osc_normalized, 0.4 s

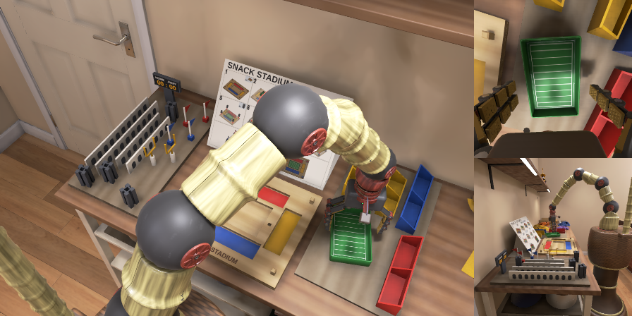R 579 -236 72, 0 -1 -100, 35 -94 1, 126. Base. Camera -99 -283 1085, 55 34 -76, 51 -86 -1

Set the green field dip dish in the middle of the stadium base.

[0.020, 0.010, -0.028, 0.007, -0.003, 0.010, -0.91, 0.000, 0.000, 0.000]
